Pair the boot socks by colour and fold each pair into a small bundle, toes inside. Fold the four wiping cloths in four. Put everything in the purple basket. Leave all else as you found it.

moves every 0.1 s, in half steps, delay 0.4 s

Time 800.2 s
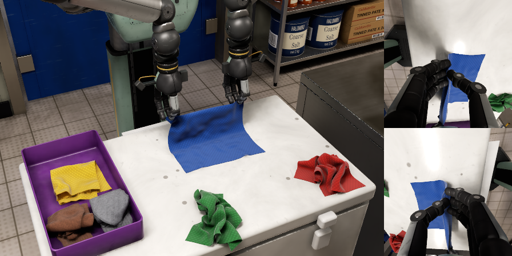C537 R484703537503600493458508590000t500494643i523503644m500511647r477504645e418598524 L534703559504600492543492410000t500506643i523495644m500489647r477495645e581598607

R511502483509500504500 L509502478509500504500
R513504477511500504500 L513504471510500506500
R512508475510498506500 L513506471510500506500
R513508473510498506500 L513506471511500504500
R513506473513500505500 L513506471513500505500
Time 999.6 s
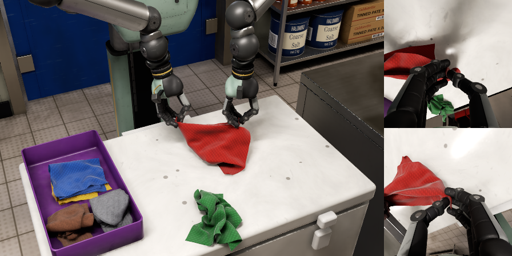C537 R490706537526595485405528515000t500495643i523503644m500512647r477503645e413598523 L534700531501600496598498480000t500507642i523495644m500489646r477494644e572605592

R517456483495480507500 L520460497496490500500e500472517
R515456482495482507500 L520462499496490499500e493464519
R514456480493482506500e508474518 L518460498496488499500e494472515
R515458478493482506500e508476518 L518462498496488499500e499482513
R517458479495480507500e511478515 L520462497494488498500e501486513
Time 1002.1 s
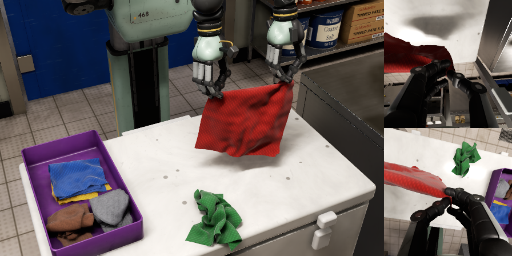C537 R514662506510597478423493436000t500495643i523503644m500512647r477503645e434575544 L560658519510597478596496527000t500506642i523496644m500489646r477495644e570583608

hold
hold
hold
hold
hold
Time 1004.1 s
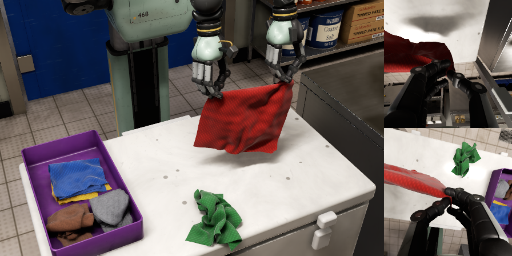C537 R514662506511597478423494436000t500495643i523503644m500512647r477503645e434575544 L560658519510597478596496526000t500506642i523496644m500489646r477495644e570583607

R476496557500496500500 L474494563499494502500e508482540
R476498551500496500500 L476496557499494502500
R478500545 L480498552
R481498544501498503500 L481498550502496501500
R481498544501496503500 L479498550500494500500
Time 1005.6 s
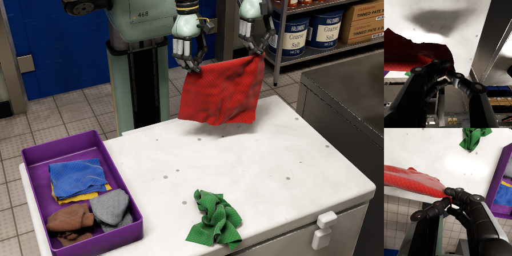C537 R500663540510597479427493432000t500495643i523503644m500512647r477503645e421569547 L545658557511597478594497535000t500506642i523496644m500489646r477495644e577575633

R495514509 L495510509
R497520503 L497516503
R497526501502500501500 L497524501502500501500
R497530501 L497532501
R497532501 L499534502502500501500e502506484
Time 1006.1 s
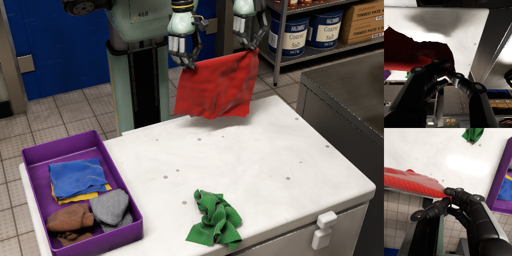C537 R497666548510597479427493432000t500495643i523503644m500512647r477503645e421568548 L542660566510597478593499537000t500506642i523496644m500489646r477495644e580577638

R497534501502500501500 L499534502e500506483
R498532499 L498532499502500501500
R501530496504500501500 L500530494504500501500
R505528487504500501500 L506530485504500501500
R508528479504500501500 L508530479504500501500e509524467
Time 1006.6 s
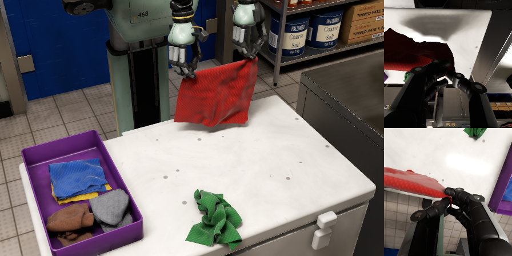C537 R497674548509598480427494432000t500495643i523503644m500512647r477503645e424572544 L542669566510597480593498537000t500506642i523496644m500489646r477495644e581579635

R510528474504500501500 L513530473504500501500e507526464
R511528472504500501500 L514530469504500501500
R514528469504500501500 L515530467
R515526467504500501500 L514528465502500501500
R514526469504500501500 L516530465504500501500
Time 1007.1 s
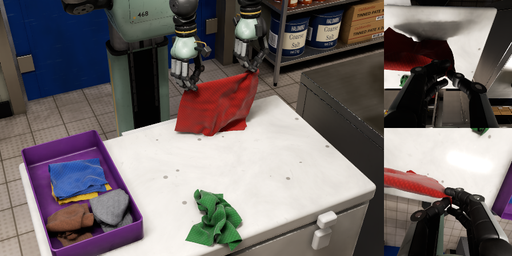C537 R499682544508598484427495432000t500495643i523503644m500512647r477503645e428576541 L544676562508598483593499537000t500506642i523496644m500489646r477495644e582582629

R513526471 L515528467504500501500
R511528472504500501500 L514528469504500501500
R510526474 L512530470504502501500
R510526474503500499500 L511530472
R511526476504500500500 L510528474502502501500
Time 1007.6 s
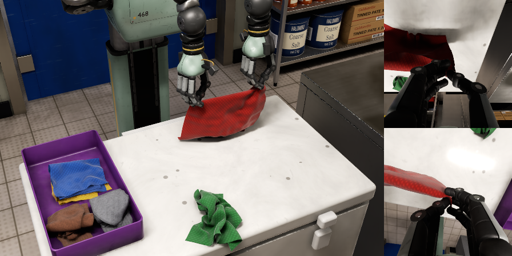C537 R503691534506599487427496432000t500495643i523503644m500512647r477503645e433583536 L549686551506599487593499537000t500506642i523496644m500489646r477495644e583589618

R511526476504500501500e521520495 L510528474504502501500
R509526476 L511528472e488516470
R511524476502500501500 L513528471502500501500e488516470
R509524476504500501500 L513528473504502501500
R509524476504500501500 L511528472e495532468
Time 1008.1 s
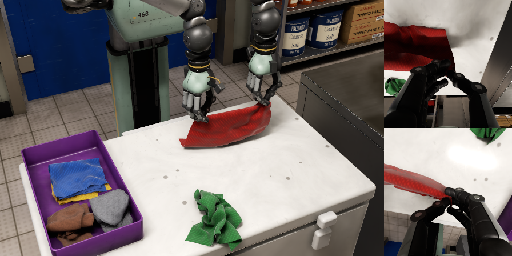C537 R506698528505599491427498432000t500495643i523503644m500512647r477503645e436588533 L552693544505599490594499535000t500506642i523496644m500489646r477495644e582593612

R510524474504500501500 L510528469502502501500e500540468
R511524476 L509528471502502501500e495536468
R511524478502500501500 L510528474504502501500
R509524478502500501500 L510528474
R509522478502500501500e517536489 L510526474502502501500
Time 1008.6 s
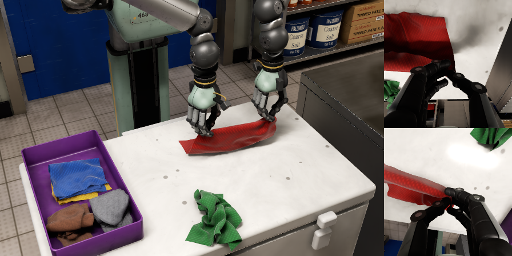C537 R510705520503600494427498432000t500495643i523503644m500512647r477503645e442595531 L556703535503600493594499534000t500506642i523496644m500489646r477495644e580601603

R509522478502500501500e514544486 L510526474502502501500
R511522478504500500500 L510526474502502501500
R510522480 L509526476502502501500
R508522479502500501500e519536495 L509524476502502501500
R507520481e517542494 L509524476502502501500e483536468
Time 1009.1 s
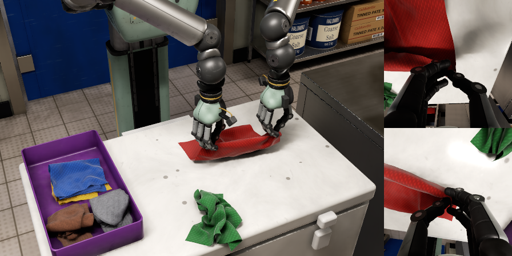C537 R513712513502600497427499432000t500495643i523503644m500512647r477503645e446603529 L560710527502600496595499532000t500506642i523496644m500489646r477495644e577607595

R507520481502500501500e520536497 L509524476502502501500e484542470
R507520481502500501500e525530503 L509526476e484546470
R506518483502500501500e525530503 L509522478502502501500
R504510491e518522503 L504514489
Re512510502
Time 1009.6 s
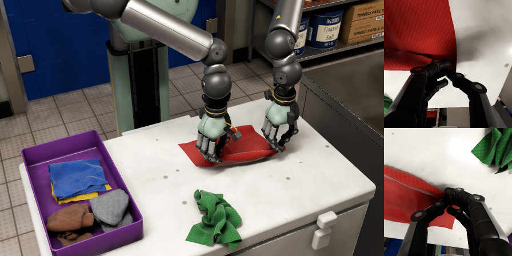C537 R516718508501600499427500432000t500495643i523503644m500512647r477503645e449610528 L562717521501600499595499531000t500506642i523496644m500489646r477495644e573613590

hold
hold
hold
hold
R497500486500498500500e507518498 L502500494
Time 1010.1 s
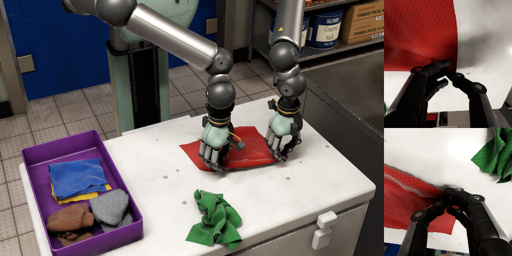C537 R517721505500600501427501432000t500495643i523503644m500512647r477503645e453615528 L564722517500600500595500530000t500506642i523496644m500489646r477495644e570619586

R496502471500496500500e508528497 L506500490
R494504466500496500500 L507500488
R492504471 L507500488
R495500479498498499500 L505500491
R497500486498496499500t500506497 L503500497500498500500
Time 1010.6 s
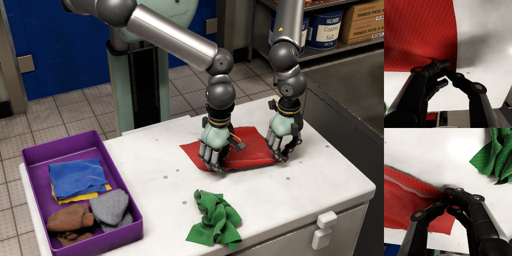C537 R517721503500600501428500431000t500495643i523503644m500512647r477503645e453615528 L565722516500600500595500530000t500506642i523496644m500489646r477495644e570620585

Rt500500499i500505501m500496498r500505500e508516501 L500500500t500501500i500496501m500502499r500496501
R496500499t500489501i500514502m500504499r500513501 L500500500500500500500t500511502i500487502m500495500r500488502
Rt500482502i500519503m500510500r500519502 Lt500518502i500482502m500490500r500483502
Rt500482502i500516502m500512500r500516502 Lt500517502m500489500
Rm500508500 Lr500491501
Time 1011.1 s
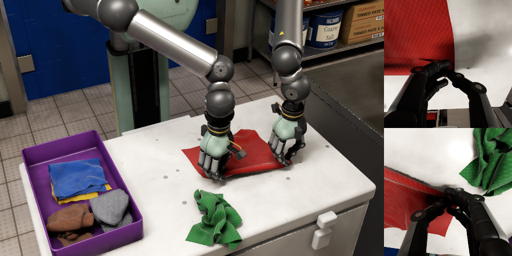C537 R516722496500600500430500429000t500494643i523503644m500512647r477503645e454619527 L566722513500600500595500530000t500506642i523495644m500488647r477495644e567621583

Rt500494500 Li500496500
Rm500501500 L499498504
hold
hold
hold
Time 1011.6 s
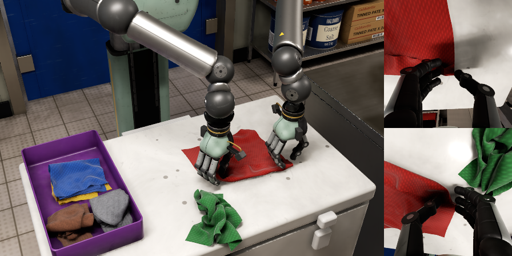C537 R516722496500600500430500429028t500477645i523522647m500522646r477522647e453619527 L567722513500600500595500530028t500523645i523478646m500478646r477478646e567621583

R499498502
L497498501
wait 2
R497500501 L499498502
R497498501
R498492499500502500500 L500494500
R500484500500506500500 L500486500500502500500
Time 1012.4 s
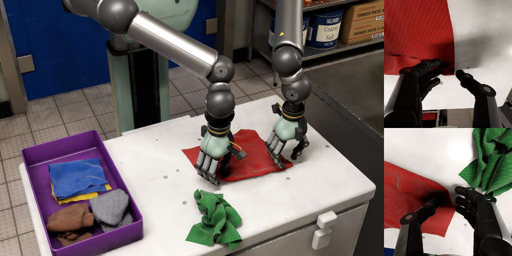C537 R517722496500600500430500429029t500476645i523523647m500523646r477522647e454619527 L567722513500600500595500530030t500525645i523477646m500477646r477477647e567622583

R502474501500506500500 L501474498500504500500
R500468500500506500500 L503466499500504500500
R500468500500508500500 L503466499500504500500
R499470502500512500500 L502470501500508500500
R497474503500520500500 L502476505500516500500
